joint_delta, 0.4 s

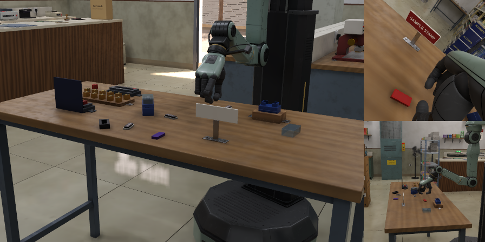R joints -19 -8 125 3 -77 -4, 483 166 53, 4 1 -100, 92 39 4, 15, tips 22 32 128, 23 81 130, 8 52 89, -13 48 79. Torso joints 651. Base. Camera 1446 1113 403, -63 -72 -29, -75 66 1

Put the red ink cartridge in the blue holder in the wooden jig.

R480488466504548498499t500500500i500500500m500500500r500500500 B500500500
